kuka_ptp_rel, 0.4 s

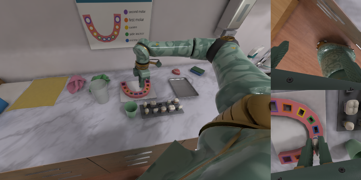R joints 104 64 -99 104 -121 101 -61, 485 -349 113, 0 0 -100, -94 34 0, 12. L joints 62 71 -62 121 109 -107 82, 407 336 56, 0 0 -100, 0 -100 0, 110. Torso joints 271. Base. Head -38 45. Camera 159 -50 508, 56 -43 -71, -61 -79 0

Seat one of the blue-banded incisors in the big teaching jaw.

R: PTP_REL {A1 -0.99, A2 -0.22, A3 -0.01, A4 -0.50, A5 -0.09, A6 -1.02, A7 0.49}
R: GRIP(0.0)
L: PTP_REL {A1 0.01, A2 -0.04, A3 0.00, A4 -0.07, A5 0.01, A6 -0.02, A7 -0.02}
